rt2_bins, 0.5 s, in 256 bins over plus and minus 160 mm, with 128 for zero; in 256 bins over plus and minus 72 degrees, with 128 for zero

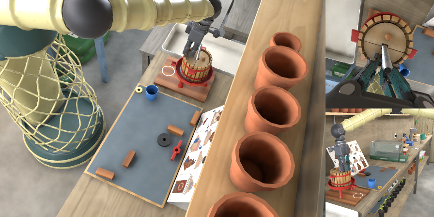R 697 305 195, -14 -2 -99, 15 -99 0, 13. Base. Camera 962 -488 1010, -22 49 -84, 86 51 8

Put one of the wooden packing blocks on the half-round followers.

0 128 129 128 128 128 128 189 128 128 128
